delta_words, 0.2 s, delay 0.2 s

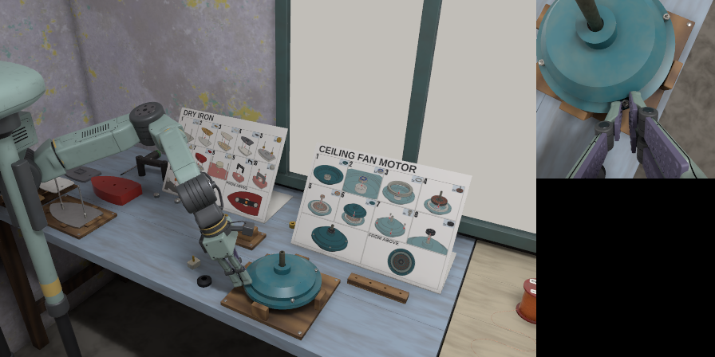R -74 715 847, 35 94 0, -10 4 -99, 8. Base. Camera 1569, -1 47 88, 100 2 0

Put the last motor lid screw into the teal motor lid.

R down 1 open 10 B500500500
